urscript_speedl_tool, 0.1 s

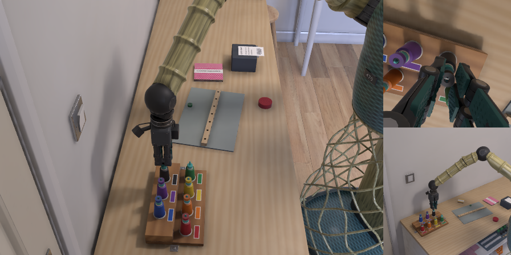R -84 936 910, -1 100 0, 6 0 100, 17. Base. Camera 1080, 0 67 75, 100 0 0

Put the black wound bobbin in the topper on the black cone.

speedl(in_tool([0.001, 0.000, 0.042, 0.00, 0.00, 0.00]), a=5)
rq_move(225)
set_base([0.000, 0.000, 0.00])
